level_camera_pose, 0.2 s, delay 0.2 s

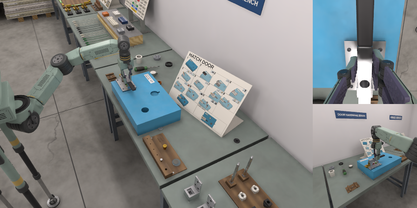R -183 881 1217, 0 100 0, -89 0 -45, 23. Base. Camera 1042, 0 67 74, 100 0 0
R454720554500600500411500455023 B500500500

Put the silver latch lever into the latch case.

R454722554500600500411500455015
